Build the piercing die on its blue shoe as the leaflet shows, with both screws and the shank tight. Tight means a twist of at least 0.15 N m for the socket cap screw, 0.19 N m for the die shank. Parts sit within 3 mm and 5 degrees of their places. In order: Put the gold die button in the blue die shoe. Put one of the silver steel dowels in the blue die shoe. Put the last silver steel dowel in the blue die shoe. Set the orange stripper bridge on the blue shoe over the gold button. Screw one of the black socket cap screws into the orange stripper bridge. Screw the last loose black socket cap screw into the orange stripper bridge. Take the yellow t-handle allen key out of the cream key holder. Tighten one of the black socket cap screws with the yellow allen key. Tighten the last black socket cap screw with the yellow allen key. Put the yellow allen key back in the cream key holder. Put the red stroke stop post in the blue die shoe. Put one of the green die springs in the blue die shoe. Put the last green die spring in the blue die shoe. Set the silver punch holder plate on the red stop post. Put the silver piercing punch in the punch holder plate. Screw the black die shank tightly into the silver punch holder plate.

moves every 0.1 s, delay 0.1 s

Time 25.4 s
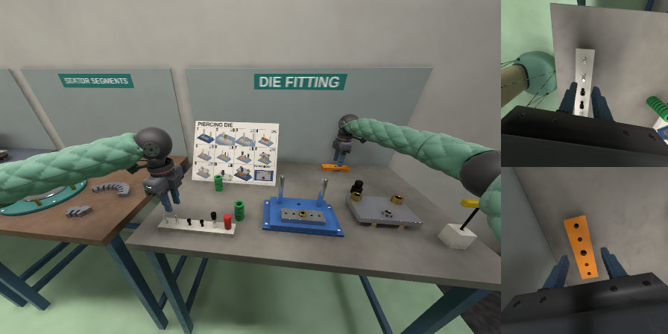C529 R618606450500600500488500401059e640548324 L434595349501600500528500596028e321561300

hold
hold
hold
hold
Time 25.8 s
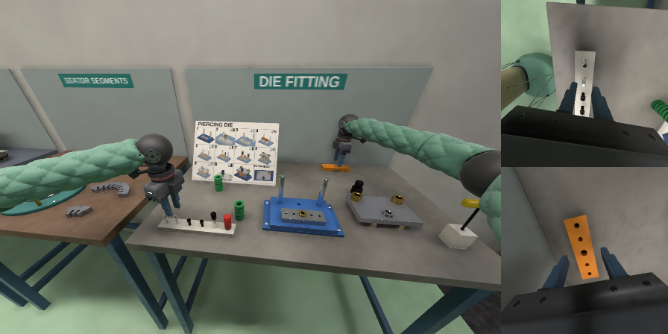C529 R617606450500600500488500401059e640547324 L434598349500600500528500596028e320562299

hold
L502499499
L503499499
hold
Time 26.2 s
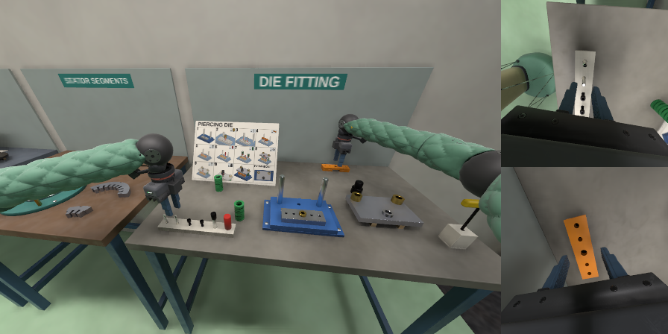C529 R617606450500600500488500401059e640547324 L434598349500600500528500596028e320562299

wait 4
L501498499
hold
hold
L501502498
L501507498
L501513498
